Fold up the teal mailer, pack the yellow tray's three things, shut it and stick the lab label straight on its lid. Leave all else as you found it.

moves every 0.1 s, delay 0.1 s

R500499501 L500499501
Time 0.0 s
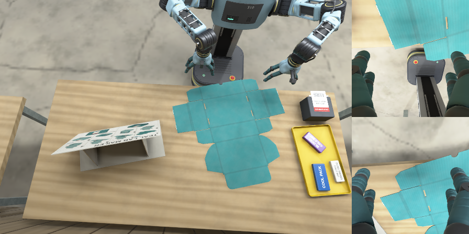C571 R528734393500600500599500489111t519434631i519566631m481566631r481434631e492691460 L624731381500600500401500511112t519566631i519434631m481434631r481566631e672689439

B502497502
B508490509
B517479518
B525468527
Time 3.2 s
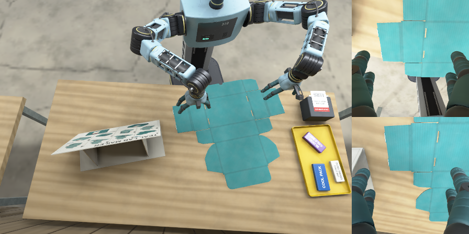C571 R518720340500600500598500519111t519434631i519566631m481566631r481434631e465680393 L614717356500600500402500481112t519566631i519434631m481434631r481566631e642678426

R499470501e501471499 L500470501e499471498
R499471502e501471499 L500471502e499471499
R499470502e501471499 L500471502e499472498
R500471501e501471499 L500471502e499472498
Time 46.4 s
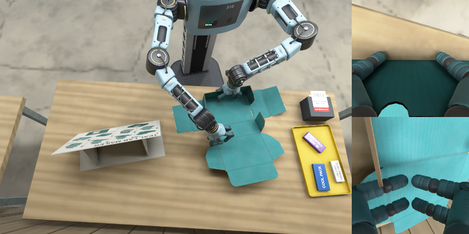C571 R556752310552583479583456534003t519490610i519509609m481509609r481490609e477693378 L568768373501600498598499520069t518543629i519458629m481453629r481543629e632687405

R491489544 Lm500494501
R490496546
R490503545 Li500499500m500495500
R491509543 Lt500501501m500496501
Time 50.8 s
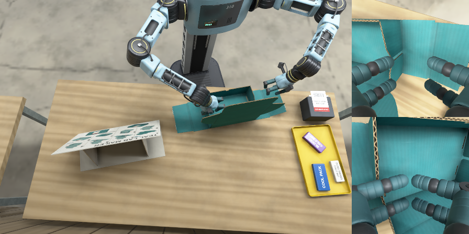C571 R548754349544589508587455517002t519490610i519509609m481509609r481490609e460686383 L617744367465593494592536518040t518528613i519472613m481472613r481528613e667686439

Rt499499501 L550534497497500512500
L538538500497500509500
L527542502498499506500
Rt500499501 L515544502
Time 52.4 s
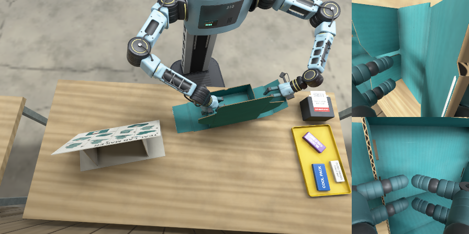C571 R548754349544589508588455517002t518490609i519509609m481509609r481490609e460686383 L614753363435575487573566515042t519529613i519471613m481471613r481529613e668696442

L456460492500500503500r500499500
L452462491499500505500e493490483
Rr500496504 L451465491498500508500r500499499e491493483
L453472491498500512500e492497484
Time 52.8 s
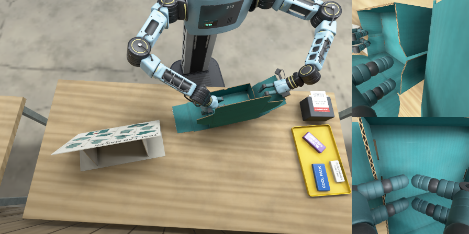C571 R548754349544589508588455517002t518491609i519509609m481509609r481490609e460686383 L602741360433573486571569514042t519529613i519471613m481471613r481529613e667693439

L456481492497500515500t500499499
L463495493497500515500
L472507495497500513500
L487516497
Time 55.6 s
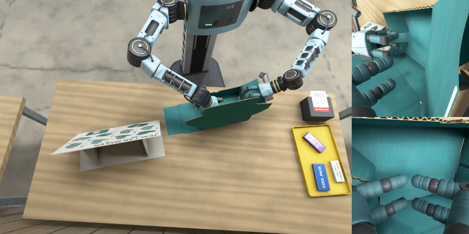C571 R548755349544589509588455517003t519489610i519509609m481509609r481489610e460686383 L581739355421559484558581512042t519529613i519471613m481471613r481529613e662696430

L534517507503499483500
Rt500499501 L528517506503499483500
Rr500500501 L518514504502500487500
hold
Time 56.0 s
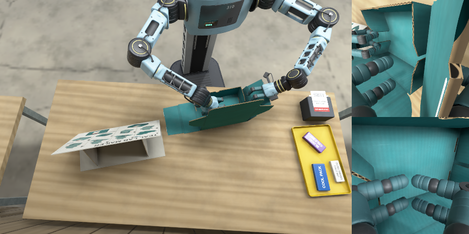C571 R548755349544589509587455517002t518490609i519509609m481509609r481490611e460686383 L591745357431571486570570514041t519529613i519471613m481471613r481528613e663694432

Rr500499500
hold
Rr500499499 Lr500501501
hold
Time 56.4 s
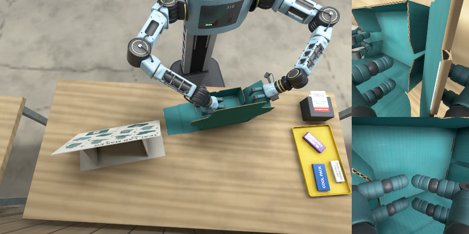C571 R548755349545589509587455517002t518491609i519509609m481509609r481490610e460687383 L592746358434574487573567515041t519528613i519471613m481471613r481528612e663694432

hold
hold
Rt501498501 L498500501
L497500502
Lt500501501
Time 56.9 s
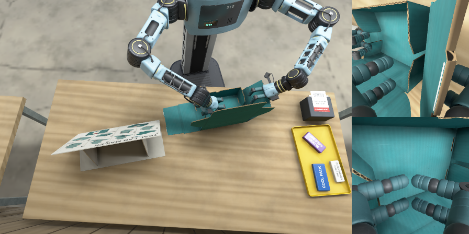C571 R548755349545589509587455517002t519491609i519509609m481509609r481491609e460687383 L592746358435574487573567515041t519528613i519471613m481471613r481529613e663694432

R499504500
Rr500499501
hold
Rt500499500
L499499500
R495504499 L502495500
R489503498r500498502 L507487500
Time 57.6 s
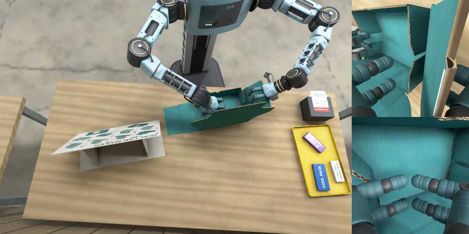C571 R548755349545589509587455517002t519490609i519509609m481509609r481491609e460687383 L592747358435574487573567515042t519529613i519471613m481471613r481529613e663694432

R482503496 L508481500500500501500t500499499e503492503
R478504495t499498501 L505479500
R480505495t499498502 L497480498500500502500r500499499
Rr500496503 L489484497500500502500
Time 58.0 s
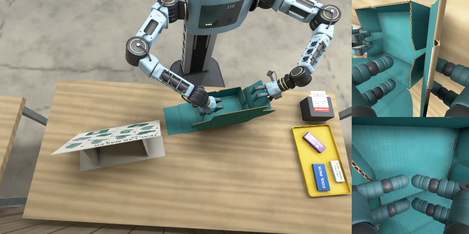C571 R545754348544589509587455518002t519491608i519509609m481509609r481492608e458686384 L594743358434574486573567515042t519529613i519471613m481471613r481529613e664692434

R492507496 L482488495500500503500
Rt500497503r500495504 L478492495500501503500
Rr500494505 L478494495
Rr500493505 L480496496500500502500
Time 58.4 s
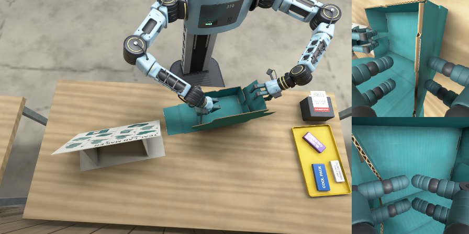C571 R541753348544589508588455517001t518491608i519509609m481509609r481493607e456686385 L591738357432572486571569514041t519529613i519471613m481471613r481528613e663691432

Rt501497503 L485497497r500501500
Rr500492506 Lr500501501
hold
Rr500492506
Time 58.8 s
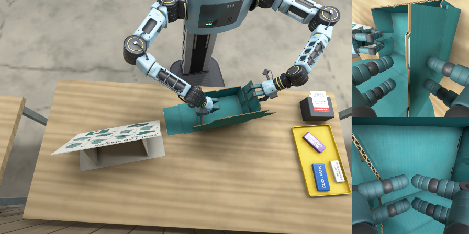C571 R541753347544590508588456517002t518491609i519509609m481509609r481492607e456686385 L586737357431571486570570514041t519529613i519471613m481471613r481528613e662691429

Rt500497502
Rr500492506
Lt500501501
hold
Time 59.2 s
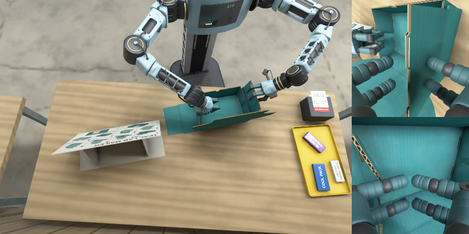C571 R541753348544590507588456517002t518490609i519509609m481509609r481491609e456686385 L586737357431571486569571514041t519529613i519471613m481471613r481529613e662691429

R498509498 L498501498500500500500
L498501497
hold
Lt500499499r500499499
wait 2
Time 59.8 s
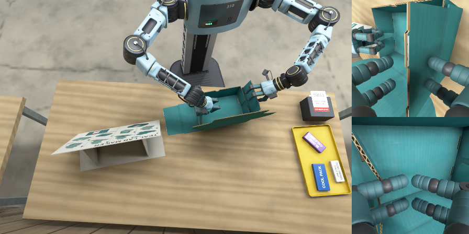C571 R541753348544590507588456517002t518490609i519509609m481509609r481490609e456686385 L585737356431571486569571514041t519529613i519471613m481471613r481529613e661691429

L495496498
Rt501498501 L492493497500500501500
L487490496499500502500
L483491495499500504500e495498494
L480493495499500505500e494499492
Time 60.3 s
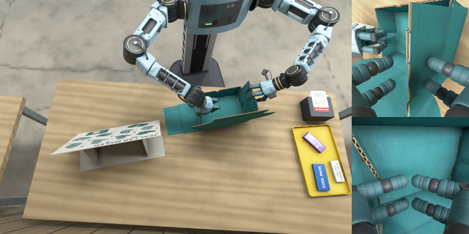C571 R541753348544590507588456517002t519490609i519509609m481509609r481490609e456686385 L583735356430570486568572514041t519529613i519471613m481471613r481528613e661691428

L478496494499500507500
L479501495498500508500
L480505495498500509500
L482508496498500508500
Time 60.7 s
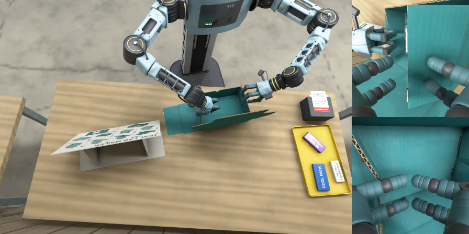C571 R541753348544590507588456517002t519490609i519509609m481509609r481490609e456686385 L577733354425565485563576513041t519529613i519471613m481471613r481528612e659691426

L484510496499500507500
L487511497499500505500
L490511497499500504500
L493508498t500501501r500501501
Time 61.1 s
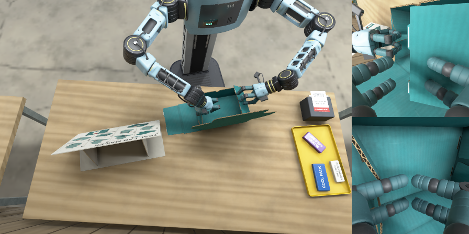C571 R541753348544590507588456517002t519490609i519509609m481509609r481490609e456686385 L573736353421559484558581511041t519528612i519471613m481471613r481528612e658695425

hold
hold
hold
Rt499498502
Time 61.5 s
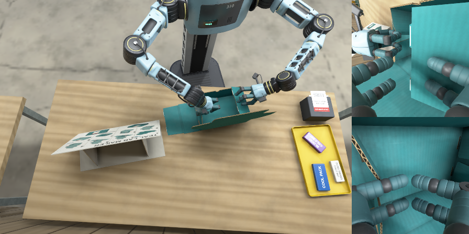C571 R541753348544590507588456517002t519490609i519509609m481509609r481490609e456686385 L572737353420558484557582511041t519528613i519471613m481471613r481528613e658697425

hold
Lt500501501
Rt500498502
hold
L500504499501500498500t500498499i500504499m500504499r500496499
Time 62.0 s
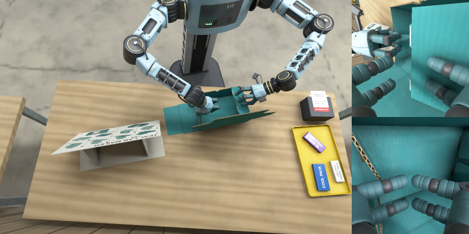C571 R541753348544590507588456517002t518490609i519509609m481509609r481490609e456686385 L572737353420558484557582511041t519528613i519471613m481471613r481529613e658697425

L503510500502500495500t500491496i500514494m500514494r500486494
L507515501502500491500t500486492i500522488m500522488r500478488
L511517502503500488500t500486491i500521486m500521486r500480486
L516516502503500486500t500506501i500492501m500492501r500508501e501486500
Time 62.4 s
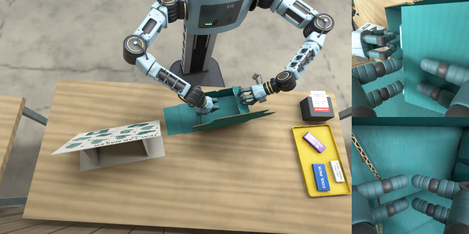C571 R541753348544590507588456517002t519490609i519509609m481509609r481490609e456686385 L574740354423562485561579512014t519517607i519487606m481487606r481513606e658696424

L519513503503500487500t500513504
L516510502502500490500t500515504i500484507m500484507r500516507
Lt500511503
Lt500508502
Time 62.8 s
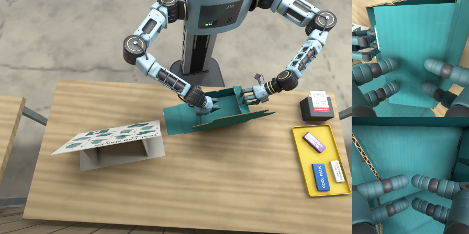C571 R541753348544590507588456517002t519491609i519509609m481509609r481490609e456687385 L579743355431571487570570514032t519525609i519477609m481477609r481523609e658693425

Lt500508502
Rr500494505
R499501499500500500500 L499501499
hold
hold
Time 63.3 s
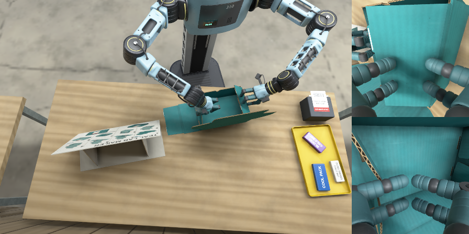C571 R541753348544590507588456517002t519491609i519509609m481509609r481490609e456687385 L580744355432573487571569514035t519525610i519475609m481475609r481525609e658692425

Lm500499500
Rr500497502 L498500500m500499501
Rt499500500r500499501
R500504500501499498500
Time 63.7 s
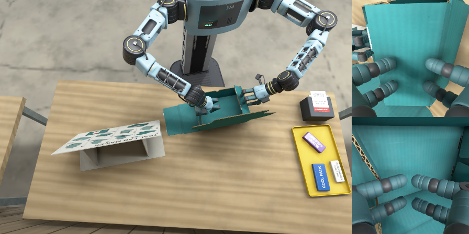C571 R541753347543590507589457517004t519489611i519509609m481509609r481487612e456686386 L580744355433573487571569514035t519526610i519475609m481475609r481525609e658692425

R499508499502499496500t499501499r500501499 L500501502m500499501
R499511499503499494500r500501499 L503502503499500499500t500509503i500498502m500497503r500502502
R499512499t501500500r500501499 L508505504500500497500m500496503
R499511499502499496500 L512507503i500498502m500496503r500502502
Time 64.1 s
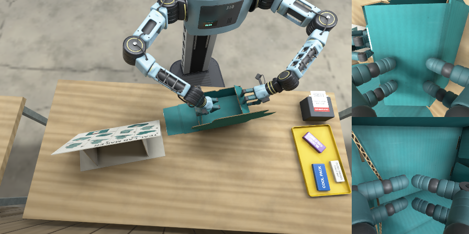C571 R541753347544589508588455517001t517491608i519509609m481509609r481490610e455687386 L580744355433573487571569514036t519527611i519475610m481474610r481525610e659692425

Rt501497502 L513509502501500497500t500506501
L511509501t500500499
Rt500496503 L506506500500500498500t500498498
Rr500495504 Lm500499500
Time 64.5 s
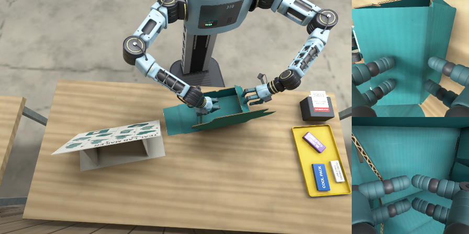C571 R541754348545589508587454517000t518493607i519509609m481509609r481493607e455688386 L584746356435575487573567514041t519529613i519473612m481471613r481527612e660692427

Rt501495504r500494505
L499501499m500500499
Rt501495505r500493506
Rt500495504r500492506
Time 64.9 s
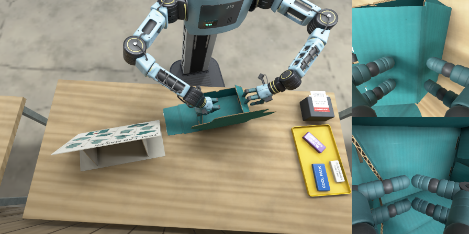C571 R541753347545589508587454517001t519492608i519509609m481509609r481493607e455688386 L585747356435575487574566514039t519527612i519473612m481472613r481527612e660693427

Rt500495504
Rr500491506 Lm500499500
L497505499501500496500t500501501i500498501m500498501r500501501
Rt500495503r500492506 L495513498503500490500m500498501
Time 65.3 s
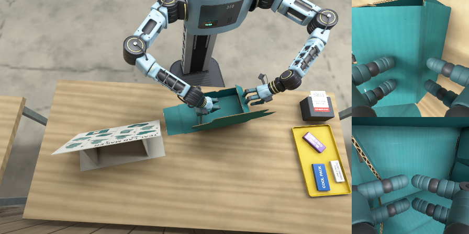C571 R541753347545589508587454517002t519491609i519509609m481509609r481492608e456688386 L585747356435575487574566514039t519527612i519473612m481472612r481527612e660693427

L491520497504500483500t500501501i500498502m500498502r500501501
L485523496505500478500m500498502e473483471
Rr500493505 L484524496505500475500
L487522496505500474500
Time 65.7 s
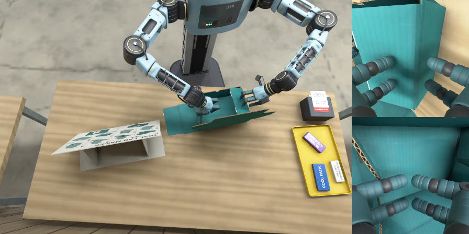C571 R541753347545589508587454517003t519490610i519509609m481509609r481490609e456688385 L584750356443581489580558516041t519528613i519471613m481471613r481528613e656690423

R499511499t500497502 L492521497504500475500
R501511499 L496520498503499480500
R504511500 L497520498502499485500t500496498i500505498m500506498r500495498
R508511500 L498521498502500489500i500506498r500494498
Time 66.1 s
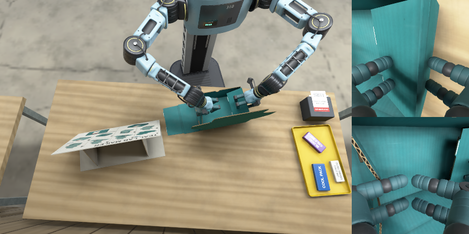C571 R542753348545589508587455517003t519490609i519509609m481509609r481490609e456688385 L582758355468595494593533518042t519529613i519471613m481470614r481529613e647685414

R511511501r500494504 L499521499502500491500t500497499
R512510500 L499522499502500492500t500498500
R511509500t499498502 L500522500502500493500t500498500i500502500r500496499e488503492
R509508500r500496503 L501521500501500494500t500496498i500504497m500504497r500494497e489501493
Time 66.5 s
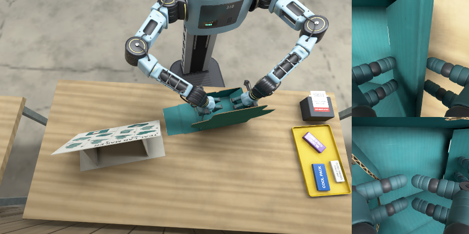C571 R545754348545589508587454517004t519489610i519509609m481509609r481489610e458688384 L582764355478598496596522519034t519526611i519476612m481476612r481525611e642686411

R507506500t500499501 L502519501501500494500i500505497m500505497e490501494
Rt500500501 L502518501501500494500t500495496i500506495m500506495r500494496
Rr500497502 L501518501t500493496i500508495m500508495r500491496
Rt500501500r500498501 L501519501t500493497m500507496
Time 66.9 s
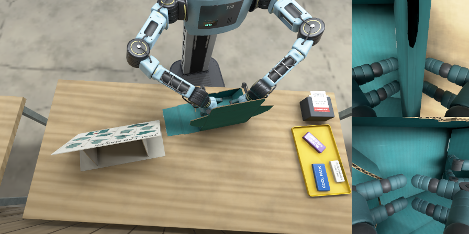C571 R547755348546588509587453517004t518488611i519509609m481509609r481488611e459688384 L583769355485599497597516519026t519522609i519479609m481479609r481521608e639686409

Rr500499501 L500520501i500507496m500507496r500491496
Rt501501499 L500520501t500496498i500505497m500505497r500493497
Rr500501500 Lt500498499i500502499m500502499r500496499
Lt500499500i500499501m500499501r500498500
